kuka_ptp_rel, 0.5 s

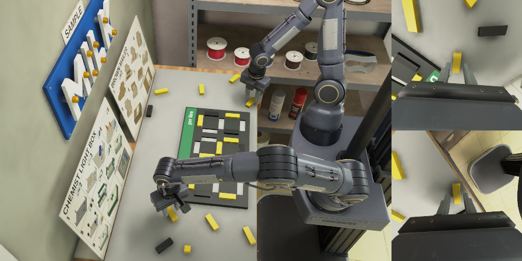R joints 18 13 7 128 -34 41 -44, 331 -282 929, 0 0 -100, -86 50 0, 32. L joints 8 48 5 69 -27 64 -45, 590 274 929, 0 0 -100, 79 61 0, 32. Torso joints 536. Base. Camera 452 813 2008, 7 -63 -77, -99 -11 1

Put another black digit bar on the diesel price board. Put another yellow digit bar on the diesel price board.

R: PTP_REL {A1 -0.54, A2 3.36, A3 -1.31, A4 0.67, A5 -3.12, A6 -3.54, A7 3.13}
L: PTP_REL {A1 0.59, A2 1.35, A3 -0.39, A4 0.97, A5 -0.35, A6 -2.46, A7 0.22}
